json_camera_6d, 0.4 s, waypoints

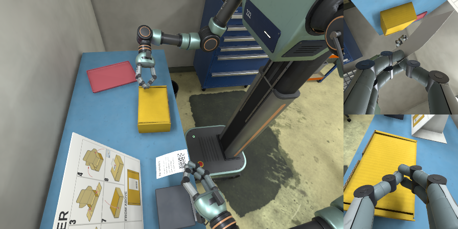R -115 -134 754, 6 100 -6, -92 3 -38, 0, tips 0 -4 145, 12 4 146, -12 6 146. L 54 165 507, -42 -61 67, -84 -3 -55, 0, tips 0 5 144, 12 -2 146, -12 -2 146. Base. Camera 662, 6 -59 -81
{"right": {"position": [-0.115, -0.134, 0.754], "rotation": [0.376, -0.082, -0.923, -0.925, 0.031, -0.379], "gripper": 0.000, "thumb": [0.000, -0.004, 0.145], "index": [0.012, 0.004, 0.146], "middle": [-0.012, 0.006, 0.146]}, "left": {"position": [0.054, 0.165, 0.507], "rotation": [-0.350, 0.795, 0.495, -0.836, -0.026, -0.549], "gripper": 0.000, "thumb": [0.000, 0.005, 0.144], "index": [0.012, -0.002, 0.146], "middle": [-0.012, -0.002, 0.146]}, "base": [0.000, 0.000, 0.000]}

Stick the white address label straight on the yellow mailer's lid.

{"right": {"position": [-0.115, -0.133, 0.754], "rotation": [0.375, -0.082, -0.923, -0.925, 0.031, -0.379], "gripper": 0.000, "thumb": [0.000, -0.002, 0.143], "index": [0.012, 0.002, 0.145], "middle": [-0.012, 0.005, 0.146]}, "left": {"position": [0.054, 0.166, 0.507], "rotation": [-0.350, 0.795, 0.495, -0.836, -0.026, -0.549], "gripper": 0.000, "thumb": [0.000, 0.000, 0.142], "index": [0.012, 0.001, 0.144], "middle": [-0.012, 0.004, 0.144]}, "base": [0.000, 0.000, 0.000]}
